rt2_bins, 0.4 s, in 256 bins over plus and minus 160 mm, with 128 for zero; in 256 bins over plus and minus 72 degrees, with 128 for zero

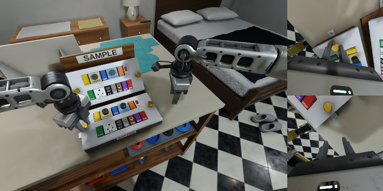R 444 -182 110, 0 0 -100, 99 -15 0, 45. L 387 181 63, 0 0 -100, 90 -43 0, 24. Base. Head -8 48. Camera 117 -11 505, 66 -9 -75, -14 -99 0

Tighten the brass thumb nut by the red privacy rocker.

0 131 145 127 128 128 172 151 128 128 128 128 128 128 222 128 128 128 128 128
